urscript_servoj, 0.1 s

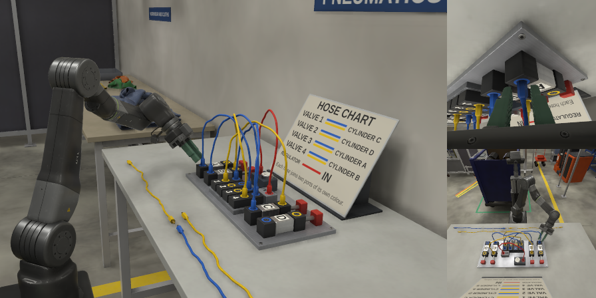R joints -45 29 83 -46 71 103, 565 223 80, 52 -44 -73, 65 76 1, 24. Torso joints 282. Base. Camera 69 -1106 551, 39 87 -30, 92 -40 2
servoj([-0.7814, 0.5132, 1.4407, -0.8075, 1.2361, 1.7924])
rq_move(200)
set_torso([0.282])
set_base([0.000, 0.000, 0.0000])

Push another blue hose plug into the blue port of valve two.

servoj([-0.7960, 0.4468, 1.4271, -0.6791, 1.2773, 1.7891])
set_base([0.000, 0.000, 0.0002])
